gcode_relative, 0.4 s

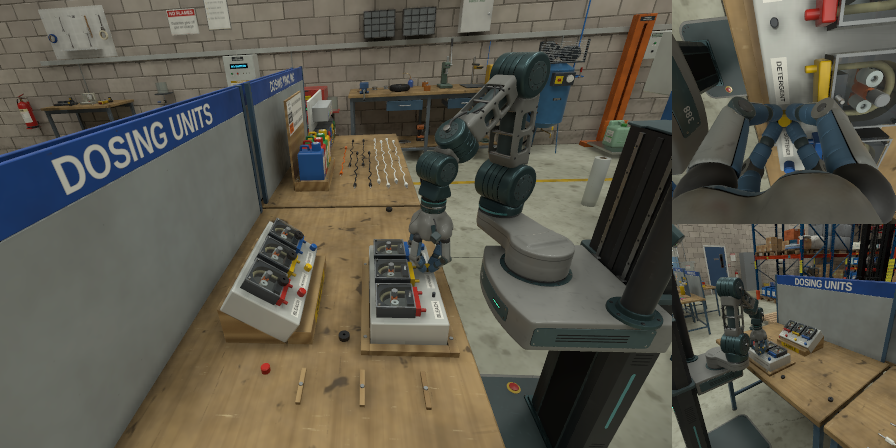R 316 -25 97, 1 0 -100, 64 -77 0, 14, tips 0 -16 156, 16 0 158, 0 17 157, -16 0 158. Base. Camera 474 723 612, 9 -88 -46, -100 -8 -5

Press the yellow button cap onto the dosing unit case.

G91 G1 X0.0 Y0.0 Z0.5 A0.0 B0.0 C-0.3 S28.7
M100 (thumb) 0.0 -12.0 3.0
M100 (index) 17.1 0.0 3.9
M100 (middle) 0.0 15.7 3.8
M100 (ring) -17.7 0.0 3.7
